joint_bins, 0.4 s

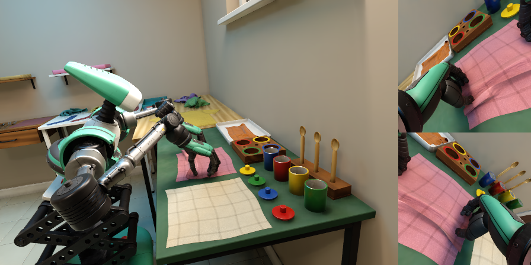R joints 114 87 -68 137 74 -80 54, 507 -263 795, 0 1 -100, 100 -4 0, 38, tips 15 14 125, 21 63 125, 4 70 125, -12 58 122, -28 66 110. L joints 122 16 -79 113 61 -101 89, 513 -68 795, 1 0 -100, -100 4 -1, 34, tips 14 -14 125, 21 -64 125, 4 -62 125, -13 -58 122, -27 -63 109. Torso joints 30. Base. Camera 377 -1005 1189, 16 94 -31, 97 -20 -11

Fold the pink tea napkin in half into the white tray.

128 127 128 127 127 128 128 61 128 127 128 128 124 128 128 128 128 128 123 128 128 122 128 128 128 128 128 128 128 127 44 128 128 128 128 132 128 128 132 128 128 134 128 128 133 128 128 128 128 128
